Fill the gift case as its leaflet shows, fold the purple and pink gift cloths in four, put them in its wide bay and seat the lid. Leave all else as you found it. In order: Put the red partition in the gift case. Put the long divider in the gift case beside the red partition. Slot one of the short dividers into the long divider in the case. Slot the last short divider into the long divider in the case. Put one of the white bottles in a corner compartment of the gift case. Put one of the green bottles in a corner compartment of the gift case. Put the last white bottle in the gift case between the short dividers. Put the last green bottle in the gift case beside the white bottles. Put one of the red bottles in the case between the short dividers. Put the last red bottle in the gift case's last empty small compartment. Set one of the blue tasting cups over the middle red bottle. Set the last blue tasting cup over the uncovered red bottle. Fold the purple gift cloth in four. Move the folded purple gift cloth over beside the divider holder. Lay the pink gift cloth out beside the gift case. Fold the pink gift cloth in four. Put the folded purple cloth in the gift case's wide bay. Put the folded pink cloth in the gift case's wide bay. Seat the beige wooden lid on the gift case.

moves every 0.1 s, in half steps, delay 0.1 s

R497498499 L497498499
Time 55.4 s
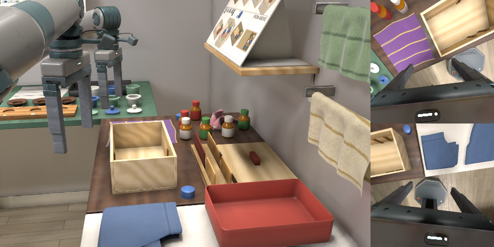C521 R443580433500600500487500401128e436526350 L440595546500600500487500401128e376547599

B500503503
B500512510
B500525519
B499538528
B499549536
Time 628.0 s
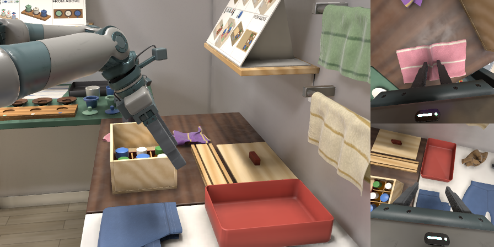C521 R497590433549587510520500402090e417533356 L448635579500600500467500406028e400556648

hold
hold
L497508502500500500496
hold
hold
L497506502
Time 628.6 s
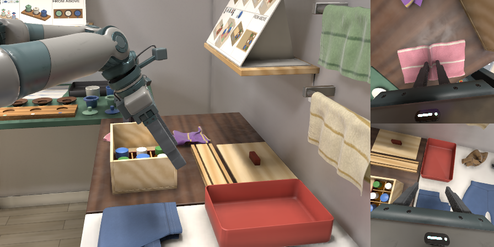C521 R497590433549587510520500402090e417533356 L448635579500600500467500406025e399556648

L497506502500498500496
hold
hold
hold
L497508502501500502497
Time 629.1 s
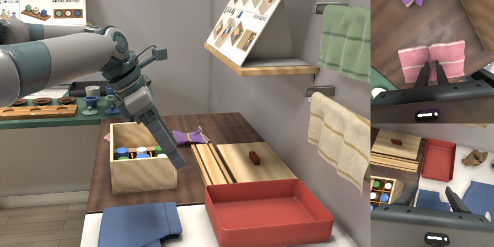C521 R497590433549587510520500402090e417533356 L448635579500600500467500405021e399556648

hold
L496508500501500502497
L496506500500500500500
L497506502500500500497
hold
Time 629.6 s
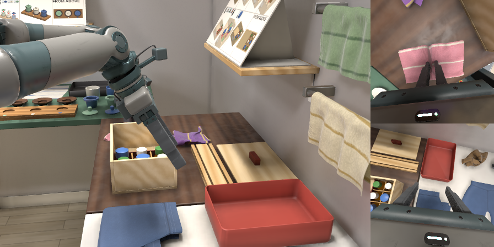C521 R497590433549587510520500402090e417533356 L448635579500600500467500405013e400556648

L495508503500500500497
hold
hold
L497506502
L497506502501500502497
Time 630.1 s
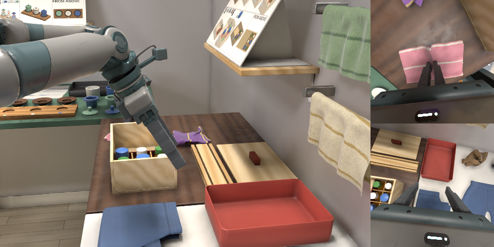C521 R497590433549587510520500402090e417533356 L448635579500600500467500406011e399557648

L497508502
L497508502500500500503
hold
L497506502500500500497
hold
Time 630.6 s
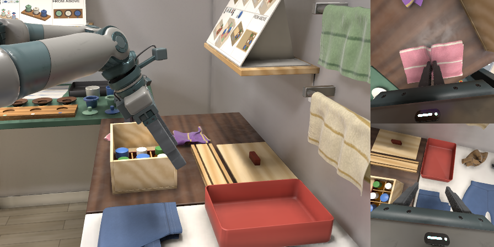C521 R497590433549587510520500402090e417533356 L448635579500600500467500406008e399557648

hold
L496508500500500500504
L496508500500500500495
hold
hold
hold
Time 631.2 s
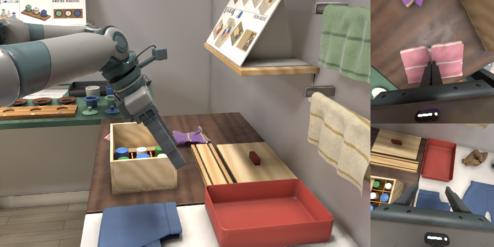C521 R497590433549587510520500402090e417533356 L448635579500600500467500406003e399557648

hold
L496506500
hold
hold
L496508500
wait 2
L497500502
L496498500
L496488500
L496476500
L497464502500498500500
L498456501
L498452501
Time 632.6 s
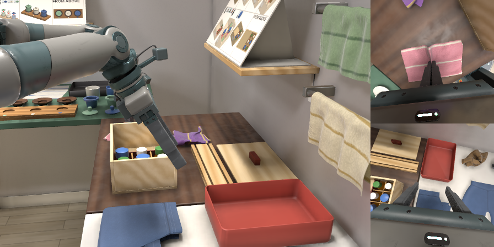C521 R497590433549587510520500402090e417533356 L448632579500600500467500405003e399555649

R498498501 L498448501
L499450503501498502500
L499450503
L500450504500496500500
L498452508500492500500
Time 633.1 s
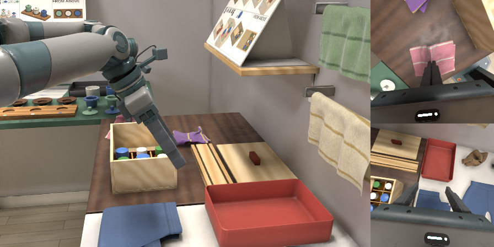C521 R497590433549587510520500402090e417533356 L448623579500600500469500405003e399551649

L497456518500488500500
L498462527500482500500
L498466534500478500500
L498468542500472500500
L497470547500470500500
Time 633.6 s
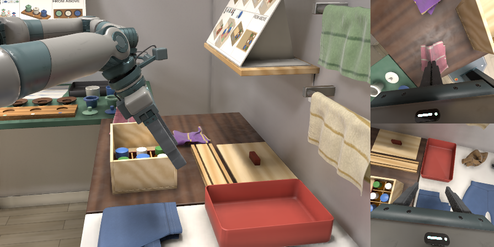C521 R497590433549587510520500402090e417533356 L448614583500600500477500403003e397547651

L498472549500470500500e471482521
L498472549500470500500e468482520
L498470549500470500500
L498470549500468500500
L498470549500468500500
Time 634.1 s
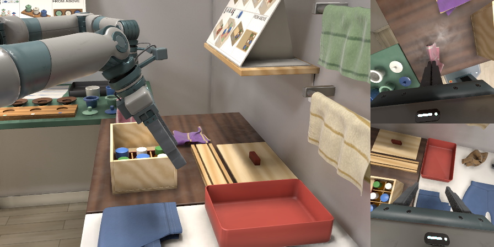C521 R497590433549587510520500402090e417533356 L448609592499600500497500400003e391543655

L499474543500472500500
L498476539502474499500
L498480530502480499500
L498486523502486499500
hold
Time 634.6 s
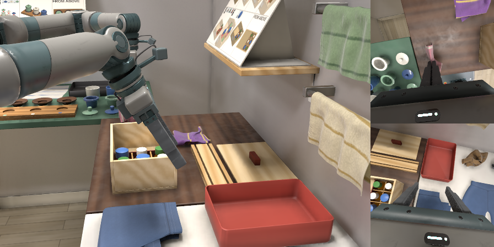C521 R497590433549587510520500402090e417533356 L448604600500600500516500401003e385541658

hold
hold
L498498501
hold
hold
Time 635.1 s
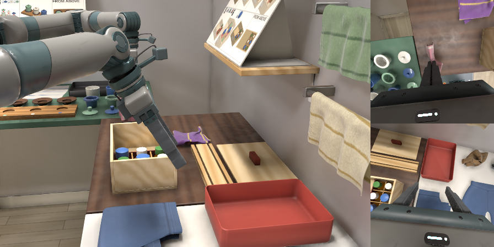C521 R497590433549587510520500402090e417533356 L448603602500600500519500402003e384541658

hold
hold
hold
hold
hold
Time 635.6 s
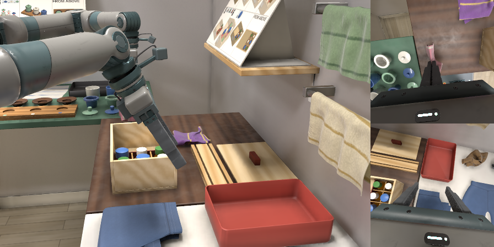C521 R497590433549587510520500402090e417533356 L448603602500600500519500402003e384541658

hold
hold
hold
hold
hold
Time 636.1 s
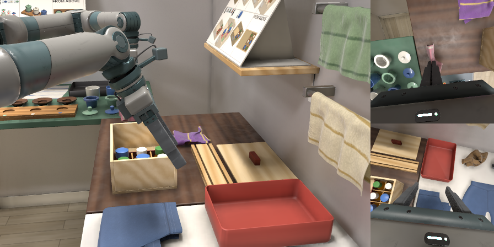C521 R497590433549587510520500402090e417533356 L448603602500600500519500402003e384541658

hold
L498498504
L496500509
L496500519
L493502526
L491502534498498501500
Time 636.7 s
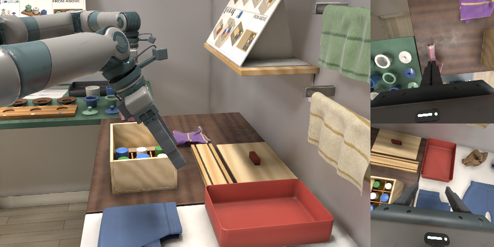C521 R497590433549587510520500402090e417533356 L448603604500600500519500402003e384541659

L490504537
L490504540
L490504537
L494506528502500499500
L495508515
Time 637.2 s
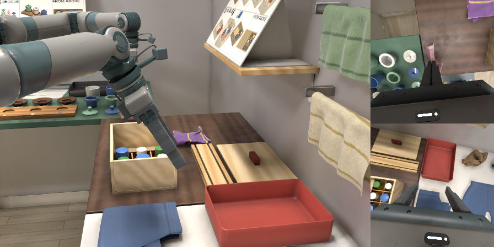C521 R497590433549587510520500402090e417533356 L446604611499600499520500402003e379542661

L499510498504500500500
L500512486506500501500
L503514475508500502500
L504516472e535500485
L505516471507500500500e534500483
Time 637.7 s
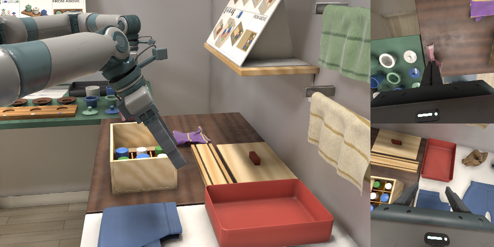C521 R497590433549587510520500402090e417533356 L447607610499600503520503402003e380543661

L504516469507500500500e534500483
L502518470507500500500
L505516471507500500500
L505516471507500503500
L504516472507500503500
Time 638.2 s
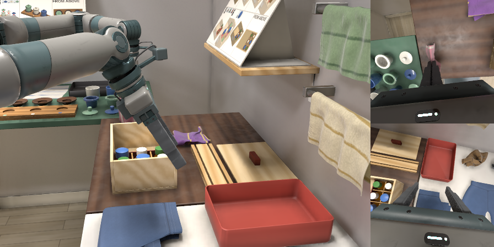C521 R497590433549587510520500402090e417533356 L448610604499600508520508402003e386543658

L504516472508500502500
L504516472508500502500
L505516471510500501500
L504516469508500502500
L504516469508500502500
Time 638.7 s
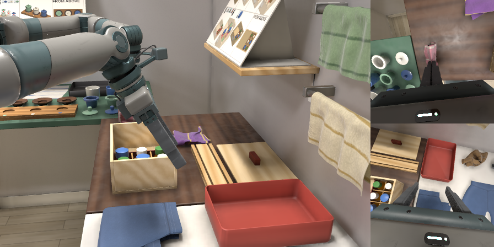C521 R497590433549587510520500402090e417533356 L449614598497599513519514403003e394544653

L504516472508500502500
L505516473510500501500
L505518473510500501500
L504518472510500501500
L504518472508500502500
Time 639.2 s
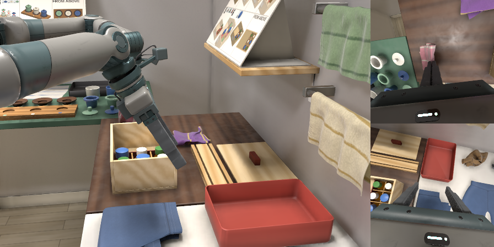C521 R497590433549587510520500402090e417533356 L450618592496598520519520404003e401546648

L503518475508500502500
L503520475508500502500
L503520475510500501500
L505520473510500501500
L505518473510500501500
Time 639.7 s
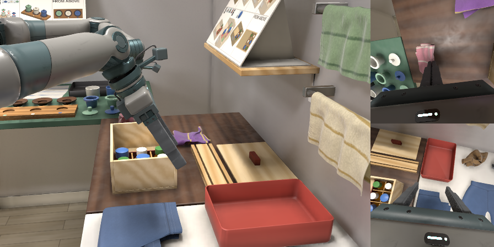C521 R497590433549587510520500402090e417533356 L451622587494597526519526405003e408548642

L503518475508500502500e536504463
L503520475508500502500
L503522475508500502500
L503522475507500500500
L504522476507500500500e534500460
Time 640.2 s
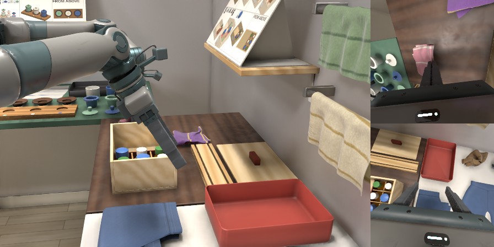C521 R497590433549587510520500402090e417533356 L452626582493595532519532407003e415549635

L504522476507500500500e534490460
L504520476507500500500e532488461
L503520475e529496463
L503518475503500501500
L502514480
